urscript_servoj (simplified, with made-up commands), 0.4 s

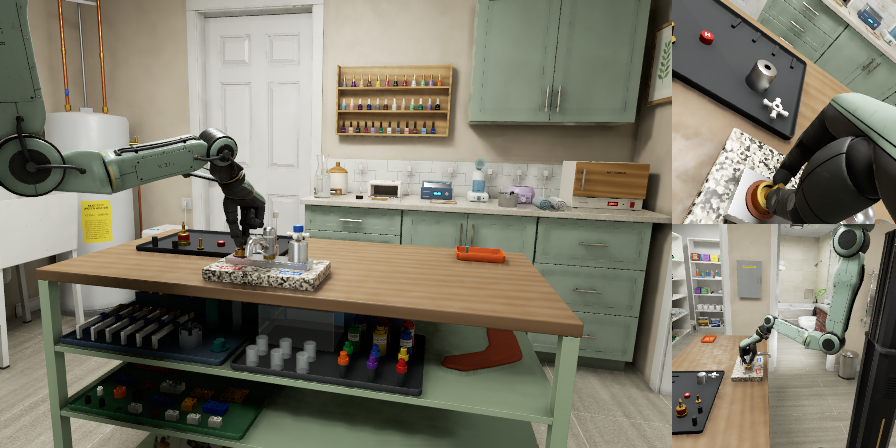R joints 25 -2 104 19 -71 -32, 533 -125 913, 0 0 -100, 100 9 0, 0, tips 19 46 148, 22 69 150, 9 54 76, -13 51 68. Torso joints 796. Base. Camera -340 -804 1143, 89 42 -17, 43 -90 2
servoj([0.4415, -0.0279, 1.8223, 0.3338, -1.2367, -0.5516])
rq_move(255)
set_thumb([0.019, 0.046, 0.148])
set_index([0.022, 0.069, 0.150])
set_middle([0.009, 0.054, 0.076])
set_ring([-0.013, 0.051, 0.068])
set_torso([0.796])
set_base([0.000, 0.000, 0.0000])

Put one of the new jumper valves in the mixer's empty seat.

servoj([0.4415, -0.0291, 1.8117, 0.3352, -1.2246, -0.5561])
set_thumb([0.021, 0.054, 0.146])
set_index([0.023, 0.060, 0.147])
set_middle([0.008, 0.055, 0.076])
set_ring([-0.013, 0.050, 0.067])
set_base([0.000, 0.000, -0.0002])
